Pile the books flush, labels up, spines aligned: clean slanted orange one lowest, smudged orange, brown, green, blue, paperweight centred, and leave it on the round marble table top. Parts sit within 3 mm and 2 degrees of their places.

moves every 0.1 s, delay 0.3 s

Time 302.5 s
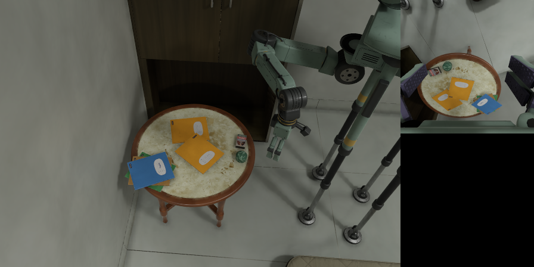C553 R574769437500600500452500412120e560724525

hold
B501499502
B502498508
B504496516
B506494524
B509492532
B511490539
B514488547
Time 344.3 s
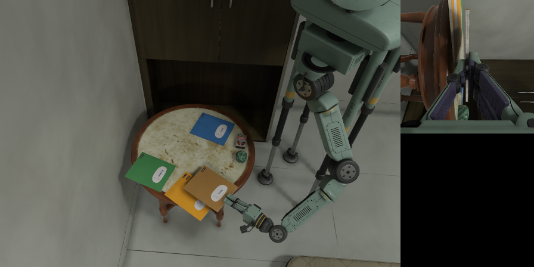C553 R530850422421501561500400500004e641799431

R491515493
R499511498
hold
hold
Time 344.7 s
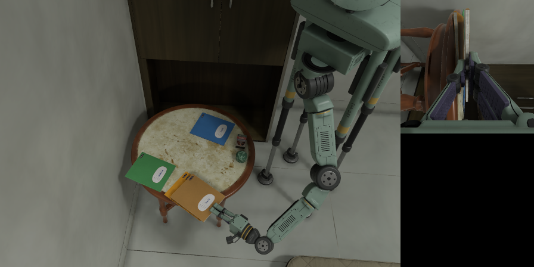C553 R518854413422501562499400500004e622800424

R500501501
hold
hold
hold
R500501500
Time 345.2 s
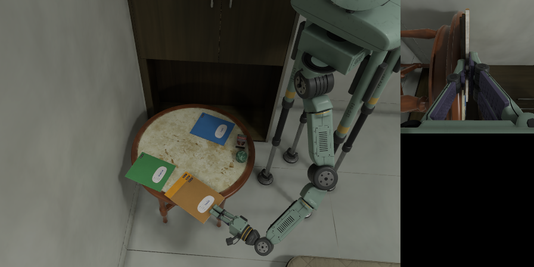C553 R518855413421500561500400500004e620801424

hold
hold
R500501500500500500515
hold
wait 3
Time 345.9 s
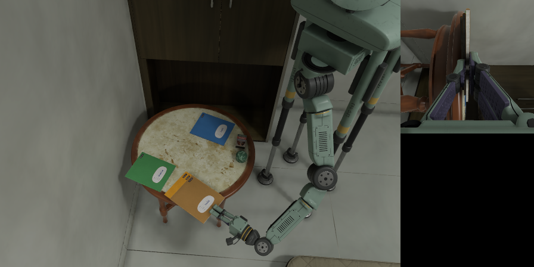C553 R518856413421500561500400500008e619801425

hold
R502499499499500500509
R511496492498500498500
R520491484496500496516
R518478484491501489500
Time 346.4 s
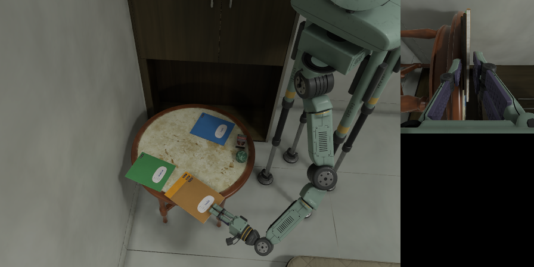C553 R518856413421500561500400500019e619801425

R510466490486502482510
R498464493483503478500
R485471492481503477512
R467483490479504476500
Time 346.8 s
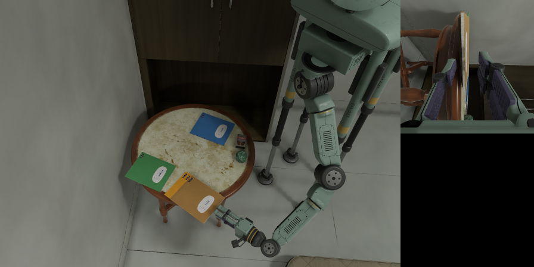C553 R523852408422510561492401506037e628796421

R453494488479505477513
R441500493479505478500
R439504502479506479516
R440504515479507481500
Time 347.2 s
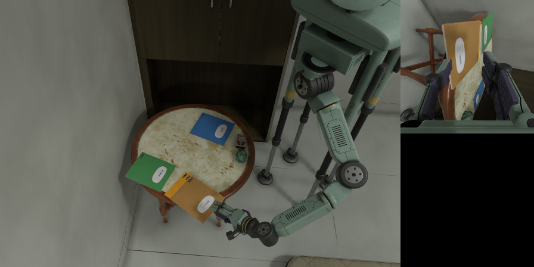C553 R518840405434550556462413532052e632770406

R444504526481507484517
R450505536484507487500
R453504543485508489515
R458504548486509491500
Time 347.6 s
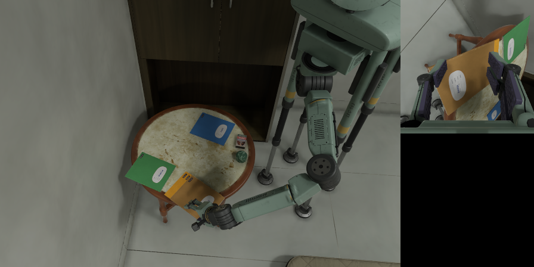C553 R494841405459581542445441559071e596747396

R461504550488509492516
R462504552489508492500
R463504552489508493514
R463503553489509493500e448506548
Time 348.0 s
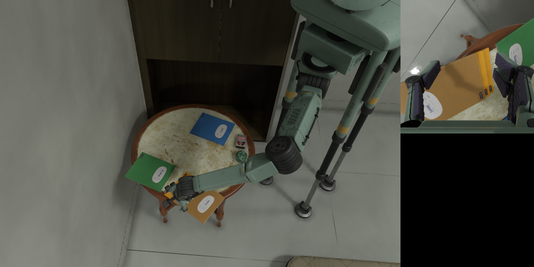C553 R474842422477594527445465575091e565736405

R463504553489509493515
R465508550490508494500
R467513546490507495504e464529558
R477522533493505496500
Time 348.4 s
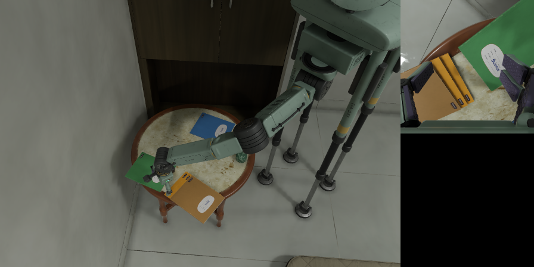C553 R459844443490598514452483586110e541735423

R487530520496503497500
R494524507498502499500
R498512503
hold
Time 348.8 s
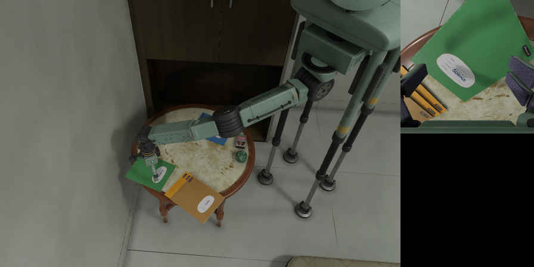C553 R446849462499600502460498592120e525746447

hold
hold
hold
hold
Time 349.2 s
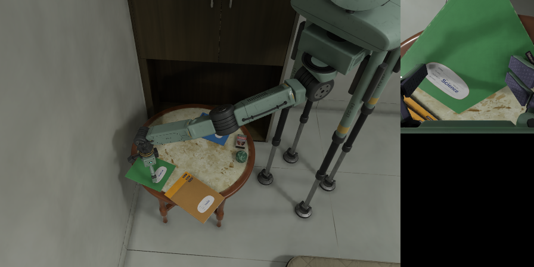C553 R444855464501600500462500592120e524753453

R500499499
hold
hold
hold
R500507501
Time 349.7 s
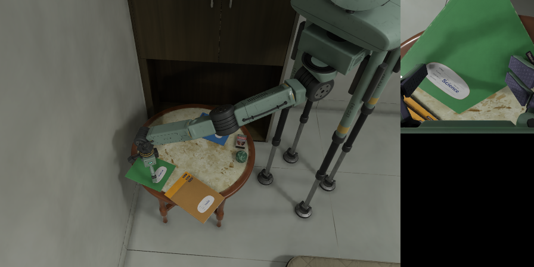C553 R444855464500600500462500592120e524752453

R501512502
R504511507500499500500
R507505514
R515505528500498500500
R523505540500497500500e501489491
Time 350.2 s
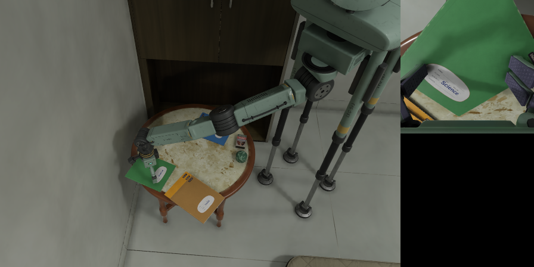C553 R445857464500600500462500592120e524754454

R528505544e502491491
R530505544501498499500
R533505541501499499500
R535505538500501499500
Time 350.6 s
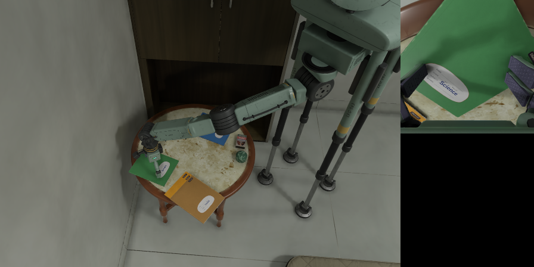C553 R449857473499600499459500591120e524750451

R541505532500503499500
R546505524501504499500e506492486
R550505509501505499500e512496475
R552505497500506499500e513494474
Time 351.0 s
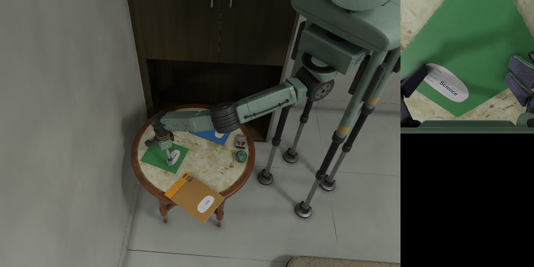C553 R461857489499600499458500591120e524744450

R550505485500507499500
R548505477500508499500e521495466
R547505472499508499500e526501462
R545505470499508499500
